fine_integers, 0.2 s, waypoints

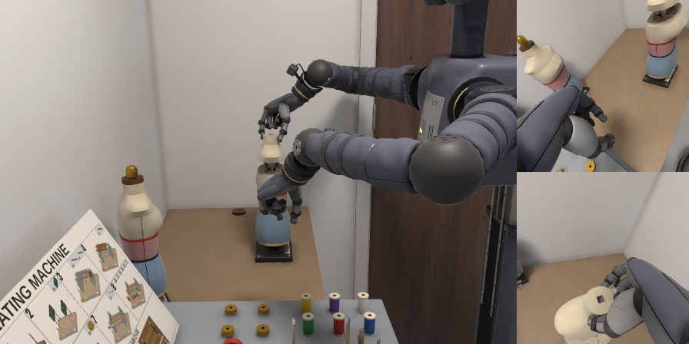R 491 -240 364, 25 32 -91, 78 -62 0, 29, tips 14 15 124, 15 74 125, 7 45 63, -10 43 56, -22 41 51. L 460 121 262, -15 -21 -97, -82 57 0, 10, tips 14 -29 124, 15 -66 126, 6 -44 74, -10 -40 66, -21 -39 60. Base. Camera 488 1152 680, 3 -96 -29, -100 -2 -3
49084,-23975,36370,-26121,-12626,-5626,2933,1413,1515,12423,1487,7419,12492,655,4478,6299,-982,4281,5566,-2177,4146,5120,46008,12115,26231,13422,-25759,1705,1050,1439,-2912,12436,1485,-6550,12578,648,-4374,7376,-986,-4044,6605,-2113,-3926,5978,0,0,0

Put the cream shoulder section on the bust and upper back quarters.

49110,-23966,34394,-26121,-12619,-5635,1421,1510,3310,12126,1703,5632,12095,655,4428,6364,-996,4263,5563,-2135,4157,5161,46000,12095,26236,13422,-25761,1702,1037,1446,-2945,12437,1470,-6520,12570,626,-4402,7366,-989,-4047,6575,-2174,-3911,5912,5,-1,3
